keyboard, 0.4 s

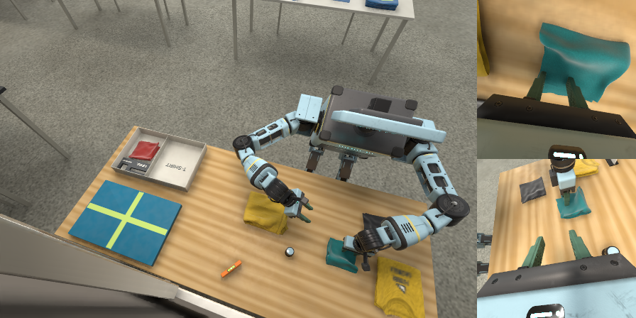R 280 980 345, 71 66 -25, -33 -1 -94, 49. L 476 1119 222, 1 100 0, -95 1 33, 40. Base. Camera 1136, -2 84 54, 100 2 0

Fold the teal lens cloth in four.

L> d1 r1 e1 x12
